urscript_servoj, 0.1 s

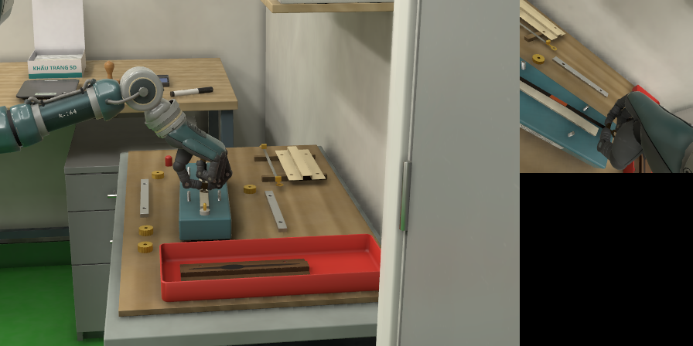R joints -5 37 6 110 32 -68 9, 476 -333 90, 0 0 -100, 100 -3 0, 0, tips 18 36 105, 19 57 108, 6 44 65, -10 40 58, -21 40 53. Torso joints 792. Base. Camera 414 -1785 623, 10 94 -32, 99 -11 0
servoj([-0.0810, 0.6412, 0.1032, 1.9200, 0.5637, -1.1932, 0.1642])
rq_move(255)
set_thumb([0.018, 0.036, 0.105])
set_index([0.019, 0.057, 0.108])
set_middle([0.006, 0.044, 0.065])
set_ring([-0.010, 0.040, 0.058])
set_little([-0.021, 0.040, 0.053])
set_torso([0.792])
set_base([0.000, 0.000, 0.0000])

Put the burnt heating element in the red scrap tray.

servoj([-0.0724, 0.6565, 0.1148, 1.9387, 0.5816, -1.2217, 0.1698])
set_thumb([0.020, 0.052, 0.097])
set_index([0.023, 0.040, 0.097])
set_middle([0.006, 0.045, 0.064])
set_ring([-0.010, 0.041, 0.057])
set_little([-0.021, 0.041, 0.051])
set_base([0.000, 0.000, -0.0004])
